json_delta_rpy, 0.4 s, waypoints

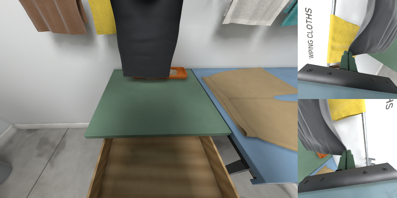R 688 -97 1200, 86 1 -51, 51 1 86, 2. L 683 114 1204, 87 -1 -49, -49 0 -87, 2. Base. Head 0 45. Camera 241 0 1155, 71 0 -71, 0 -100 0

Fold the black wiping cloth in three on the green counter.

{"right": {"position": {"x": -0.3, "y": -1.0, "z": -0.1}, "rotation": {"roll": 0.0, "pitch": -0.1, "yaw": 0.0}}, "left": {"position": {"x": 0.7, "y": 0.6, "z": 0.1}, "rotation": {"roll": 0.0, "pitch": -0.2, "yaw": 0.0}, "grip": 0.01}, "base": {"forward": -0.4, "left": 0.1, "turn_left": 0.0}, "head": {"pan": -0.1, "tilt": -0.1}}
